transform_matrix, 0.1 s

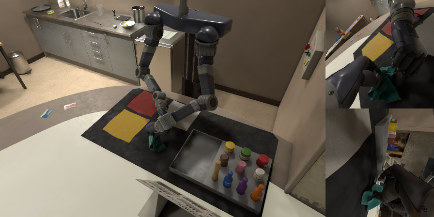R 451 198 49, 80 19 -57, -18 98 8, 20, tips 15 22 125, 16 72 126, 7 43 74, -10 40 66, -22 39 60. L 508 199 72, 0 0 -100, -6 100 0, 0, tips 14 -44 124, 16 -60 126, 7 -45 63, -10 -43 56, -22 -42 51. Base. Camera 1011 797 989, -51 -53 -67, -69 72 -4
right matrix: -0.576 -0.177 0.798 0.451 -0.036 0.981 0.192 0.198 -0.817 0.082 -0.571 0.049; gripper: 0.020; thumb: 0.015 0.022 0.125; index: 0.016 0.072 0.126; middle: 0.007 0.043 0.074; ring: -0.010 0.040 0.066; little: -0.022 0.039 0.060
left matrix: -0.998 -0.055 -0.004 0.508 -0.055 0.998 0.000 0.199 0.004 0.000 -1.000 0.072; gripper: 0.000; thumb: 0.014 -0.044 0.124; index: 0.016 -0.060 0.126; middle: 0.007 -0.045 0.063; ring: -0.010 -0.043 0.056; little: -0.022 -0.042 0.051
base: 0.000 0.000 0.000

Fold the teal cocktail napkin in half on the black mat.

right matrix: -0.575 -0.178 0.798 0.451 -0.036 0.981 0.192 0.199 -0.817 0.082 -0.571 0.049; gripper: 0.013; thumb: 0.015 0.027 0.125; index: 0.016 0.065 0.126; middle: 0.007 0.043 0.075; little: -0.021 0.039 0.060
left matrix: -0.999 -0.053 -0.006 0.508 -0.053 0.999 0.001 0.199 0.006 0.001 -1.000 0.072; thumb: 0.018 -0.065 0.115; index: 0.019 -0.038 0.117; middle: 0.007 -0.045 0.062; ring: -0.011 -0.042 0.056; little: -0.021 -0.042 0.051
